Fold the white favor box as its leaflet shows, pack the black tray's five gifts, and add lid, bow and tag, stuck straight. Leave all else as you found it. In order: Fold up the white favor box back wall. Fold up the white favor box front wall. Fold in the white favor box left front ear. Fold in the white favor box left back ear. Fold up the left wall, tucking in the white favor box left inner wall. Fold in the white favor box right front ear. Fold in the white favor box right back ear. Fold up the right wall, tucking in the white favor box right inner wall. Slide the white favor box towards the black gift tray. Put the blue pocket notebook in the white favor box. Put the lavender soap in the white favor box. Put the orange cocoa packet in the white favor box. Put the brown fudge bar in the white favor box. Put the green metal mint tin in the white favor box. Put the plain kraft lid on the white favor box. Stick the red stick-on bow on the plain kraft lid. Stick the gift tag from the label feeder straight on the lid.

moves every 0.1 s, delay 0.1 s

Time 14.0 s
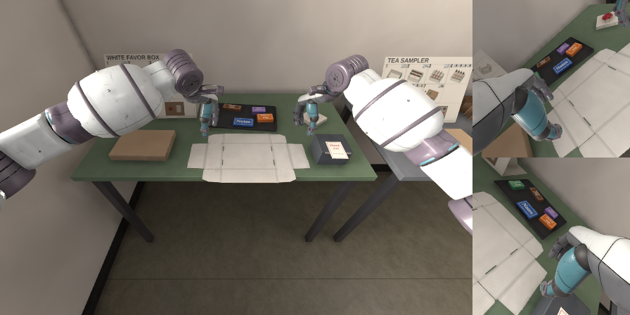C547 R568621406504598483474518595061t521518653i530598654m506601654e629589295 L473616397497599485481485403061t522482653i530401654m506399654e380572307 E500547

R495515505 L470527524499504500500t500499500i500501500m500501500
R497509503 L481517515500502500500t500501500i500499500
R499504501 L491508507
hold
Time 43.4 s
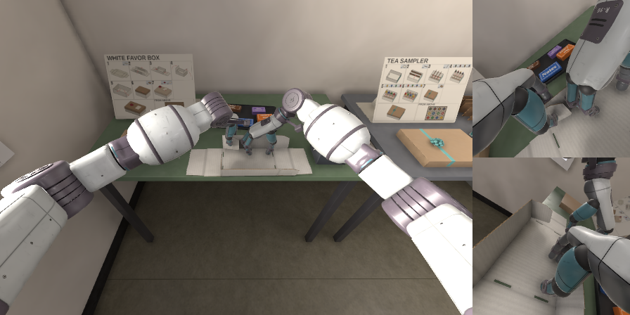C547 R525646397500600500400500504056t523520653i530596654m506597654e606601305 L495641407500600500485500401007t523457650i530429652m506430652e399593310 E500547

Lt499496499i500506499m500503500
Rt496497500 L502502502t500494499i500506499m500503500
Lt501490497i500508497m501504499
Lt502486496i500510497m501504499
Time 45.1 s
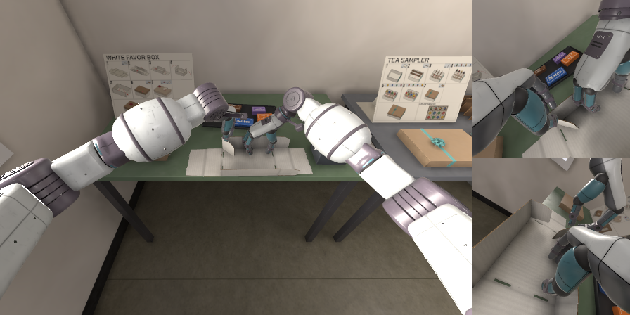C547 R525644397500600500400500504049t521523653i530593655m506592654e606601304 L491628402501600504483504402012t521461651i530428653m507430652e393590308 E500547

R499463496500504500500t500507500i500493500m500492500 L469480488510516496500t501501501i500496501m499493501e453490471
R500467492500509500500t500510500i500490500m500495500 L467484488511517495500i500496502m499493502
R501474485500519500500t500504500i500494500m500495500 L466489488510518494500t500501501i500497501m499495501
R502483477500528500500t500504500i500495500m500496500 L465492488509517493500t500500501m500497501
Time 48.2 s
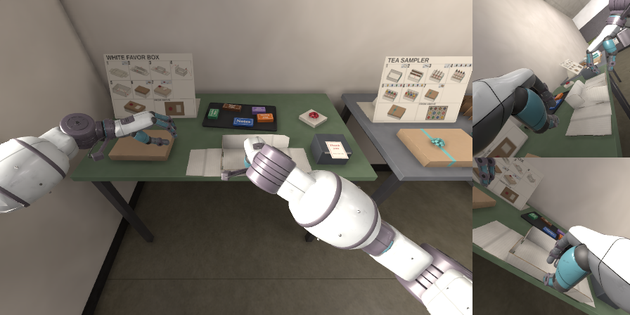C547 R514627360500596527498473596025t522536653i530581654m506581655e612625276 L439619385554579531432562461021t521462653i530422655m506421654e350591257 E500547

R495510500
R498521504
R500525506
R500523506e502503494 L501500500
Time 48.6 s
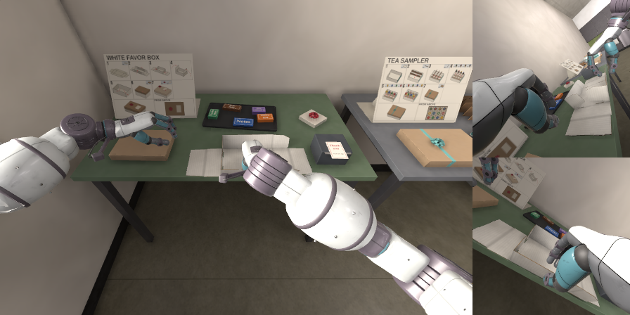C547 R512632360499597526498474597025t522536653i530581654m506581655e611627275 L439619385554579530432562461021t521462653i530422655m506421654e350591257 E500547

R500517504
R500511503
R500505501
hold
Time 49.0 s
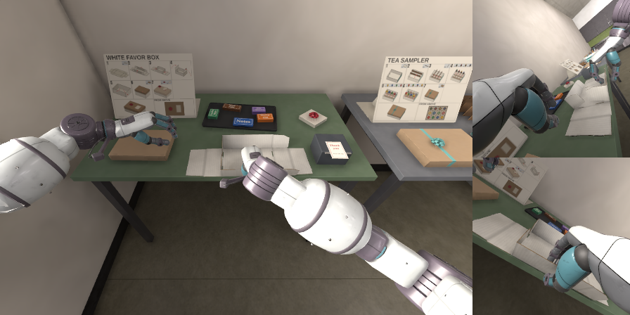C547 R512639362499597526498474597025t522536653i530581654m506581655e611628273 L439619385554579530432562461021t521462653i530422655m506421654e350591257 E500547

hold
Rt500504500i500497500m500496499
Rt500505500i500495500m500494499
hold
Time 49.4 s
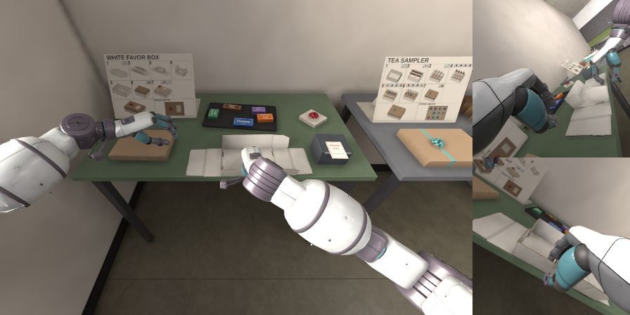C547 R512639362499597526498474597021t522537653i530579655m506579654e611628272 L439619385554579530432562461021t521462653i530422655m506421654e350591257 E500547

Rt499504500i500495500m500496500
Rt499504500i500495500m500496500
Rt500504500i500495500m500496500
Rt500504500i500495500m500496500
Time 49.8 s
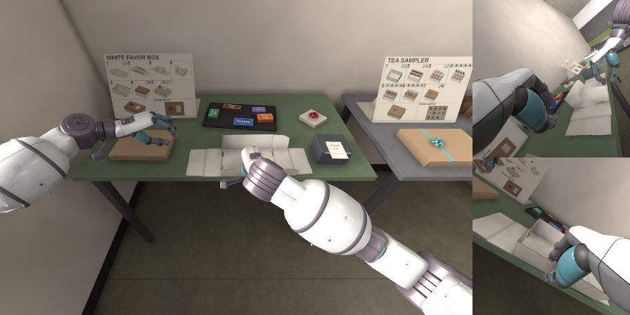C547 R512639362499597526498474597010t521543653i530573655m506573654e611628272 L439619385554579530432562461021t521462653i530422655m506421654e350591257 E500547

Rt500504500i500495500m500496500
Rt500504500i500494500m500496500
Rt500504500i500495500m500496500
R500499500502500500500t500499500i500499499m500496500 L500503500t500496500i500504500m500503500
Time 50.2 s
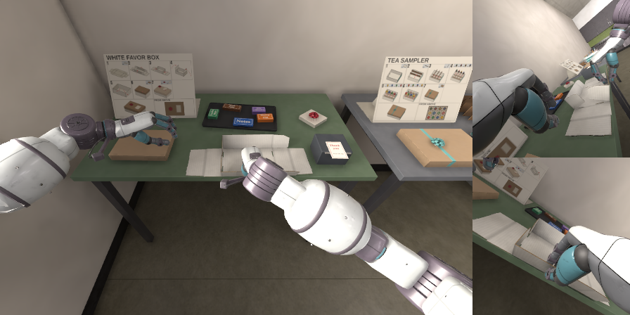C547 R512639362499597526498474597001t521547653i530567655m506568654e611628272 L439619385554579530432562461021t521462653i530422655m506421654e350591257 E500547

R501497499505500501500t501512496i500492497m500498499 L500508500t500495500i500505500m500505500
R502492499510500503500t503525490i499484493m500495496 L500517500500500501500
R503485499514501506500t504535484i499478490m500491495 L501526501499500502500t501493498i499505498m500502499e505508501
R504482502513501508500t504532485m500491495 L502532501t500499500i500501500m500501500e507510502
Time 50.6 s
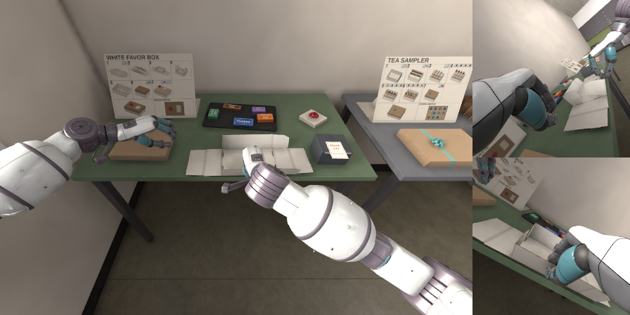C547 R512636363496593536499464593000t521549653i530565654m506567654e613628270 L439624385553579530431561461011t521458653i530427655m506426654e351593257 E500547

R505479507508500509500i500478490m501490495 L501534501499500501500t500496499i500503499m500501500
R505482509503500508500 L500530501499500502500t500491497i500506498m500503499
R503488507501500506500 L500521501t500502500i500499500m500500501
R502493504500500504500 L500511500m500499501
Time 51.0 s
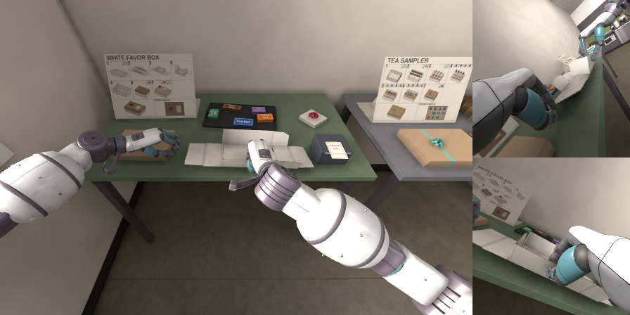C547 R513628366486588545505456589000t520550652i528565654m506567654e617628265 L439638386551581529430559460000t522451651i530432653m506428654e354598258 E500547

Li500495502
hold
Lt500501501
hold
R500498500
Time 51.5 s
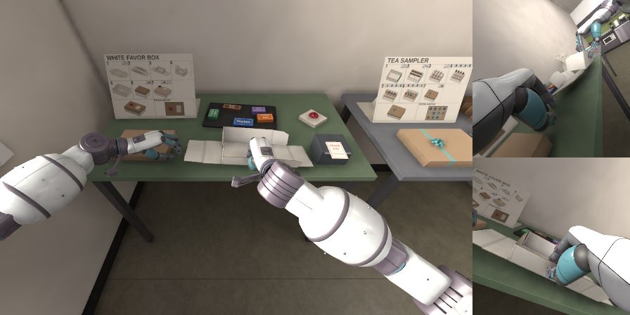C547 R514627366483588544506456590000t521550652i528565654m506567654e618628265 L439640386551581529430559460011t522458653i530427655m506427655e355600258 E500547

R500495500e501497504
R500490500e501496507
R500484500e500496508
R500484500e499496508
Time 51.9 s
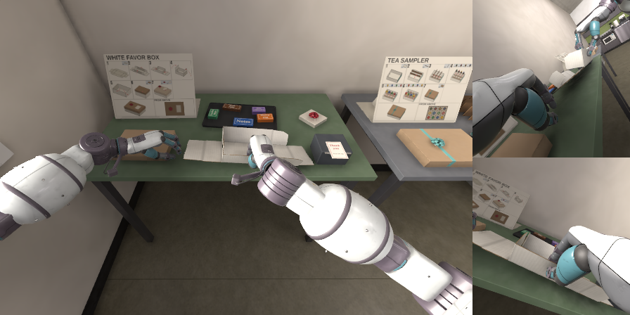C547 R514624366483588545506456590000t521550652i528565654m506567654e618627266 L439639385551581529430559460011t522458653i530427655m506427655e355600257 E500547

R500488500e499496506
R500494500
R500497500
hold
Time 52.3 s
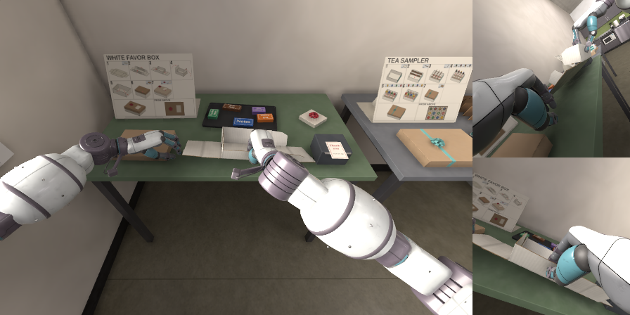C547 R514620366483588544506456590000t521550652i528565654m506567654e618626269 L439640386551581529430559460011t522458653i530427655m506427655e355600258 E500547

hold
hold
R500498500
R500495500
R500490500
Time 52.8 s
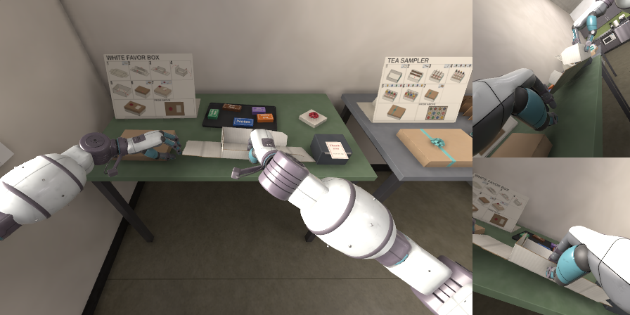C547 R514619366483588544506456590000t521550652i528565654m506567654e618626269 L439640386551581529430559460011t522458653i530427655m506427655e355600257 E500547

R500487500
R500489500
R500493500
R500496500
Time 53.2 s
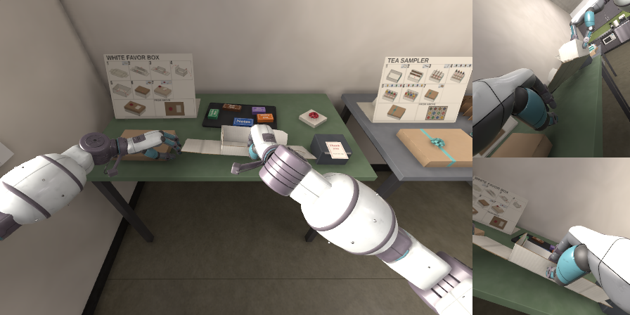C547 R514615366483588544506456590000t521550652i528565655m506567654e617625271 L439640386551581529430559460011t522458653i530427655m506427655e355600258 E500547

hold
hold
hold
L504500501500501500500t500501500i500499500m500499500
L510500501
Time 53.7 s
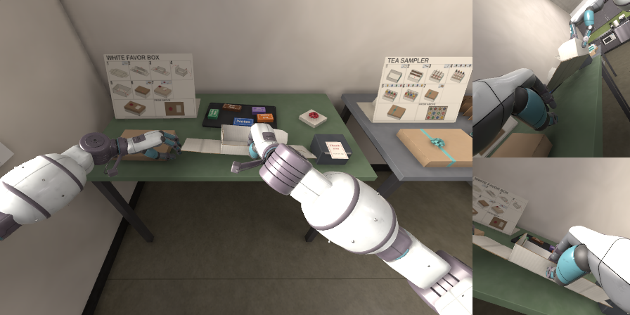C547 R514614366483588544506456590000t521550652i528565655m506567654e617625272 L439640386551581529430559460011t522458653i530427655m506427655e355600258 E500547

Rt505530486i500477489 L518500501500502499500
L524499501501503499500e508504510
R500502501 L526499501501504499500e508504511
R499504501499500499500 L525498500501504499500t500501500i500499500m500499500
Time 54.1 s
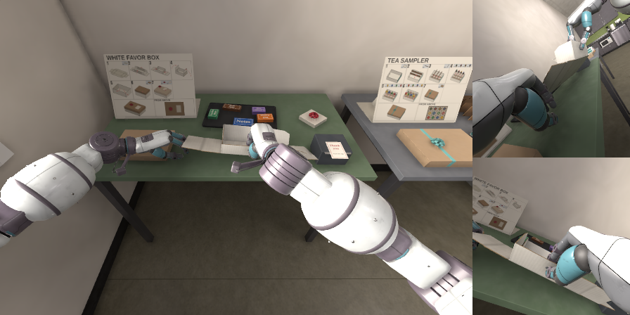C547 R514614366484588544506456590000t522550652i532565655m507567653e617625272 L447639386553580528429560463012t521458653i530426655m506426655e357601261 E500547

R498509500498500498500i497478489 L520498500500504499500t500504500i500495500m500494500
R498512501497500498500e499499502 L515495501501503499500t500508500i500492500m500489500
R498518501496499497500e499499502 L509494500501503499500t500510500i500490500m500486499
R497520501496499496500e497500503 L506493499500503499500t500510500i500491500m500486499
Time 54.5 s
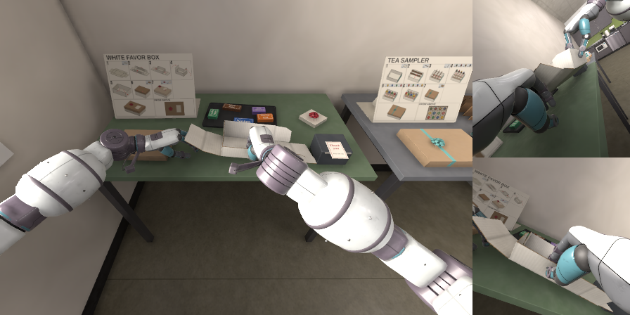C547 R513618367486590541505459591000t521550652i529566655m506566654e616625272 L456638386556579526428562467025t521464653i530420655m506418654e361603264 E500547

R497521501495500496500 L504492500500502498500t500506500m500489499
R498521502495500495500 L504492500501502498500
R498522502495499495500 L504493500501503499500m500497500
R498521502494499495500 L505492501500503499500m500500501
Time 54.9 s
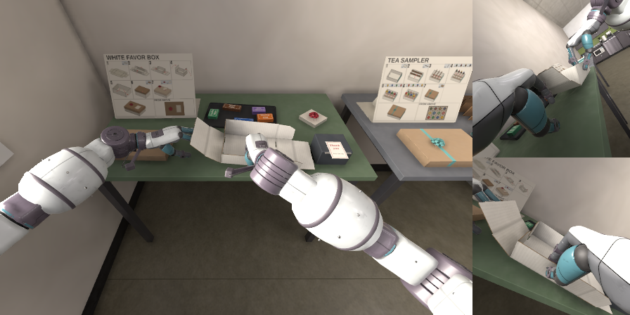C547 R513628367492593535502465594000t521550652i529566655m506566653e614625273 L458634386559577524428563471042t521471653i530412655m506406653e362604266 E500547

R498521502494500496500 L506492501500503498500m500502501
R497520502494500496500e494499507 L506492500501503498500t500503500i500497500m500500501
R498516504491499496500 L509492500501505499500t500505500i500496500m500498500
R499510507487499497500 L513491501500507500500t500503500i500498500m500499500
